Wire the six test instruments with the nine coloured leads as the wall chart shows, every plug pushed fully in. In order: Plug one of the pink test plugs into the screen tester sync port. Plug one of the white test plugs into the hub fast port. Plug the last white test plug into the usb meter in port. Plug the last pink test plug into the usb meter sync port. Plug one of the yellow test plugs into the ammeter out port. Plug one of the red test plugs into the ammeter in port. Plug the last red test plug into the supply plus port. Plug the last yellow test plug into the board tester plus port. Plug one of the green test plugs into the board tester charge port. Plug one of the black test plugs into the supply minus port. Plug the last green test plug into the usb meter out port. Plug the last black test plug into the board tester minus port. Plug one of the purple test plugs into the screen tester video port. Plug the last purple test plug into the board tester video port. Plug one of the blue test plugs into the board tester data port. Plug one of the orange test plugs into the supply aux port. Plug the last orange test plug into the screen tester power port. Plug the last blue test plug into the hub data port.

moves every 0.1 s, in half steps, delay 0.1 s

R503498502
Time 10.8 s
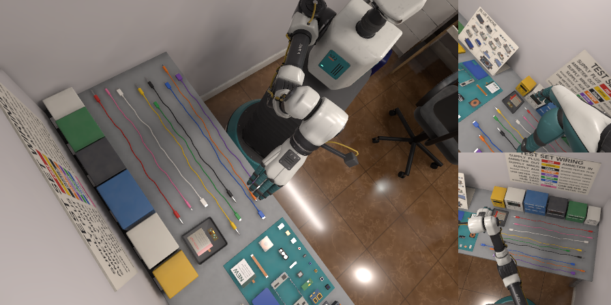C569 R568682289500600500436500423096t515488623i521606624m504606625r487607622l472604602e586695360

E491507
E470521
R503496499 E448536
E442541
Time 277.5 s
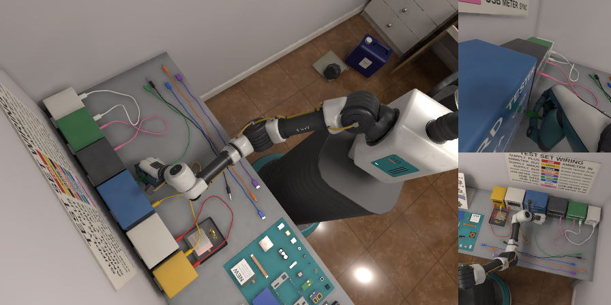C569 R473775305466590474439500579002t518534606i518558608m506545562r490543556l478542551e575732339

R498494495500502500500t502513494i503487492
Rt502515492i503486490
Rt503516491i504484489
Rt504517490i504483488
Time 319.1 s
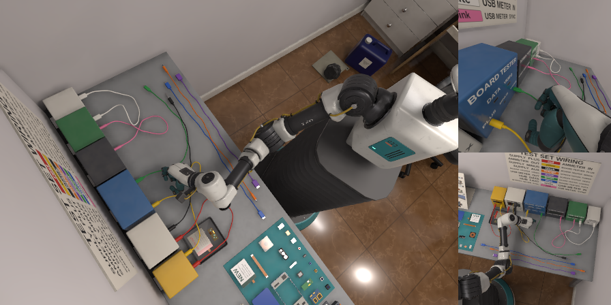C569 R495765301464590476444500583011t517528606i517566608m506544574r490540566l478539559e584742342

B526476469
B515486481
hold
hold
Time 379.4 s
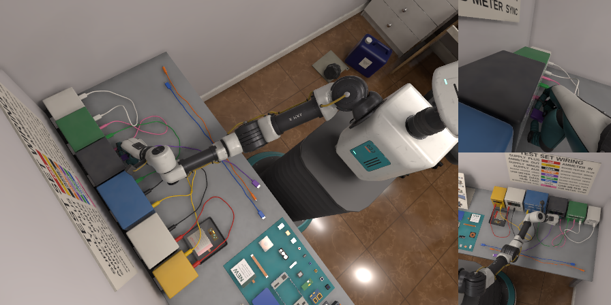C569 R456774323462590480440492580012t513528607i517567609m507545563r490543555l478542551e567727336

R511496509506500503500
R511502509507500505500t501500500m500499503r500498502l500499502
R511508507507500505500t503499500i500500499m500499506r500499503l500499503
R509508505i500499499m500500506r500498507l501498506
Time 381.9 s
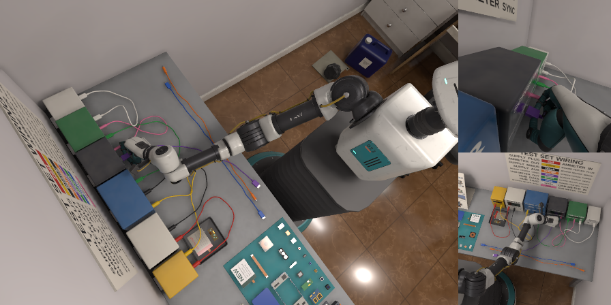C569 R458776325460590483441489580005t517532606i518561608m507544564r490542556l478541551e569730337

R499492490
R499490488
R497490490
R495490489
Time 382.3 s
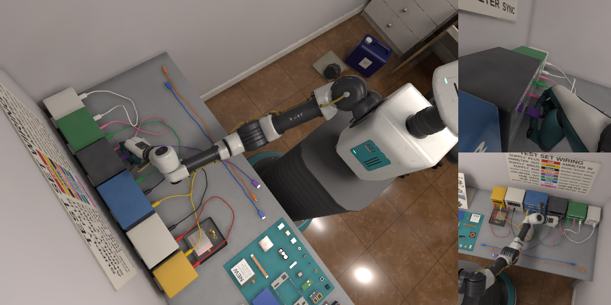C569 R458776325460590484441489580005t517533606i518562608m507544564r490542556l478541551e569729337

R498490486500498502500
R498490486
R493492487
hold
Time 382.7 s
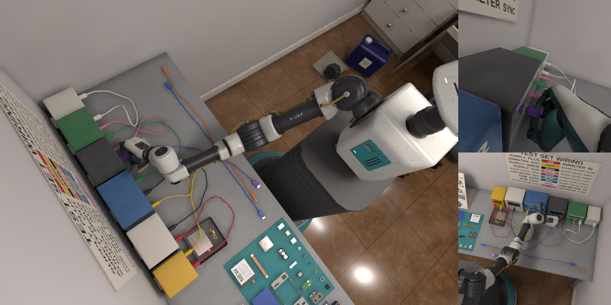C569 R458776325460590484441488580005t516533606i518562608m507544564r490542556l478541551e569729336

R496490483
R496490483
R492492485
R490492485
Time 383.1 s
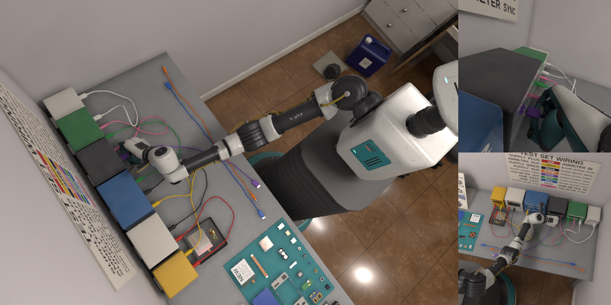C569 R457776325460590484441488580005t516533605i518562608m507544564r490542556l478541551e568729336

R492490481
hold
hold
R496492485
hold
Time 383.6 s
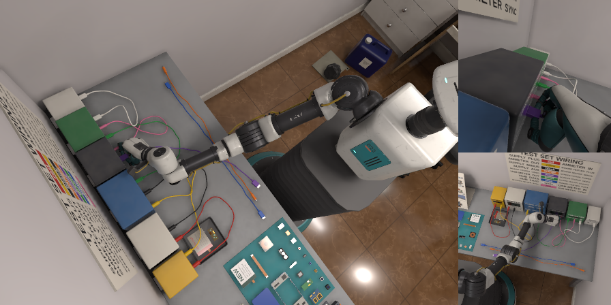C569 R456776324460590484441488580004t515533605i518562608m507544564r490542556l478541551e567727335

hold
R499492490t504511495i503486492m500501499r500501500
R503494494t501504499i501495498m500500499
Rt500499500i500501500m500499500r500499500
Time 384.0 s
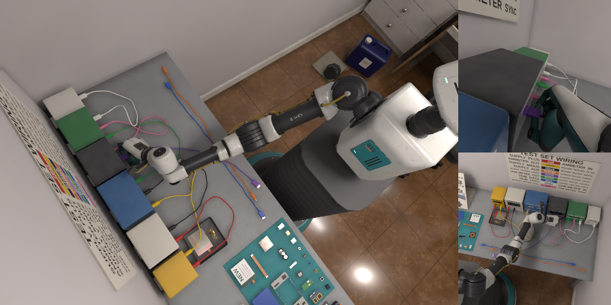C569 R456776324460590484441488580005t516533605i518562608m507544563r490542556l478541551e568728335

R503494494t500496501i500503500m500499501r500499500
R503496494t500495501i500503500
R504496496t500496500
Rt500499499
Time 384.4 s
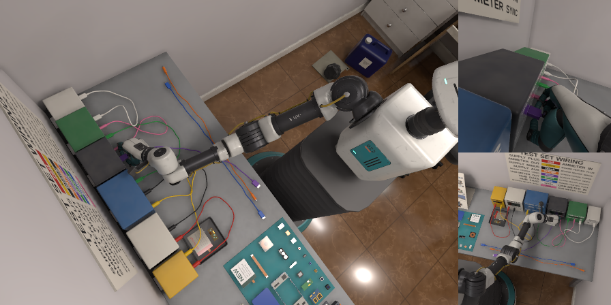C569 R456776324460590483440488579010t515530606i518566609m507544564r490542556l478541551e568728336

Ri500500499
Ri500499499
hold
hold
R519476512496500498500
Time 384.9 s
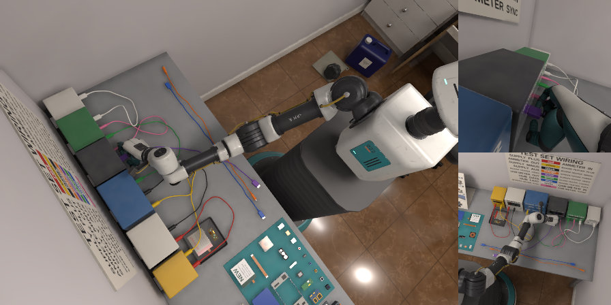C569 R457776324460590483440488579012t515528605i517567608m507544564r490542556l478541551e568728336

R536456522491500493500
R552452524487492490500
R558460517487480488500t500499501i499501500m500500503r500499502l500499501
R556472506491468491500t501499501i500501500m500500506r500499504l500499503
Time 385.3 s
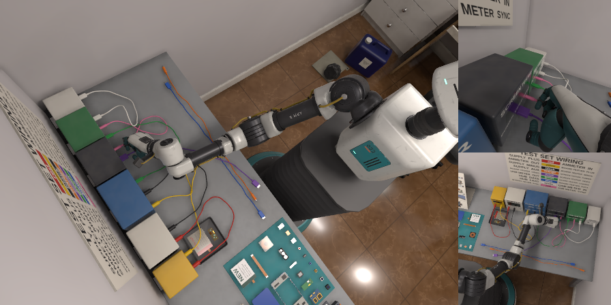C569 R464769327465590476437496578011t515528605i517566608m507544564r490542556l478541551e572734344

R543478495496464496500m500500506l500499503
R525488493500474498500m500500506r500499506l501499506
R511492495t501499500m500500505
Rr500500504l500500503
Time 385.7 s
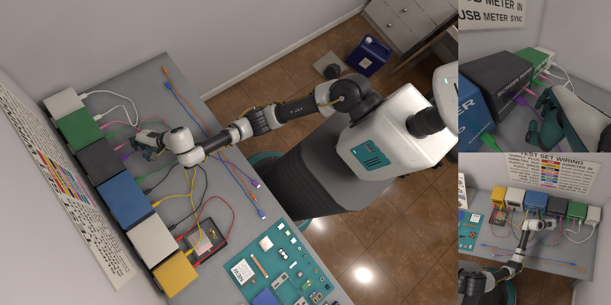C569 R471766326473591468424500565013t516528606i517567608m507543572r490540562l479539556e577739355

Rr500500502l500500502
Rr500500502
B497502504
B488508516
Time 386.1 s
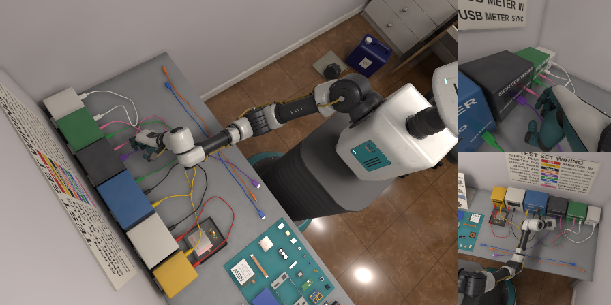C569 R471766326473591468423500564013t517527606i517567608m507544574r490540566l478539559e577739355

B476516532
R512488500500500502500 B469522542
B469521541
B478515529
